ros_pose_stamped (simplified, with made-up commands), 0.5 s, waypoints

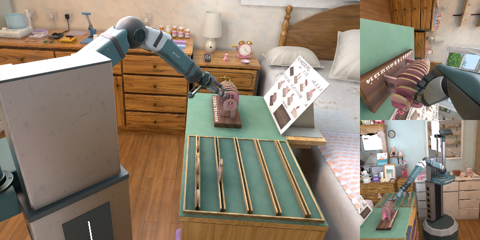R 87 -784 157, -50 -59 -63, 75 -66 4, 2, tips 15 38 125, 21 54 126, 4 55 125. Base. Camera -731 178 706, 66 -57 -49, -64 -77 3
pose: {position: {x: 0.0866, y: -0.7842, z: 0.1565}, orientation: {x: 0.827, y: 0.365, z: -0.384, w: 0.190}}
gripper: {position: 0.0018}
thumb: {thumb_x: 0.0150, thumb_y: 0.0379, thumb_z: 0.1245}
index: {index_x: 0.0213, index_y: 0.0543, index_z: 0.1258}
middle: {middle_x: 0.0044, middle_y: 0.0552, middle_z: 0.1253}
base: {forward: 0.0000, left: 0.0000, turn_left: 0.000}

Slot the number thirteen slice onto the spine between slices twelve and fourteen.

pose: {position: {x: 0.0855, y: -0.7843, z: 0.1564}, orientation: {x: 0.827, y: 0.365, z: -0.383, w: 0.190}}
gripper: {position: 0.0102}
thumb: {thumb_x: 0.0149, thumb_y: 0.0342, thumb_z: 0.1247}
index: {index_x: 0.0214, index_y: 0.0586, index_z: 0.1259}
middle: {middle_x: 0.0044, middle_y: 0.0593, middle_z: 0.1254}
